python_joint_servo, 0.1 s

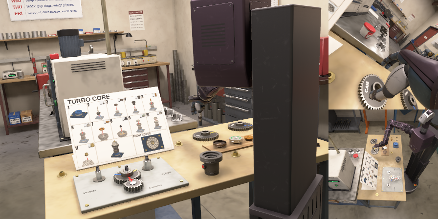R joints 26 76 -66 115 2 -66 109, 416 -388 123, 19 -12 -97, 77 -60 23, 64, tips 13 1 104, 20 77 106, 5 77 105, -8 34 55, -17 33 50. Torso joints 847. Base. Camera -336 753 475, 62 -75 -22, -78 -62 -8
arm.servo_j([0.449, 1.323, -1.157, 2.012, 0.035, -1.156, 1.900])
arm.gripper.move(0.064)
arm.move_thumb(0.013, 0.001, 0.104)
arm.move_index(0.020, 0.077, 0.106)
arm.move_middle(0.005, 0.077, 0.105)
arm.move_ring(-0.008, 0.034, 0.055)
arm.move_little(-0.017, 0.033, 0.050)
torso.move(0.847)
base.move(0.000, 0.000, 0.000)

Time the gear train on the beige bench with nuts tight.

arm.servo_j([0.494, 1.313, -1.114, 1.854, 0.309, -1.128, 1.843])
arm.move_thumb(0.012, 0.000, 0.104)
arm.move_index(0.020, 0.078, 0.105)
arm.move_little(-0.018, 0.033, 0.049)
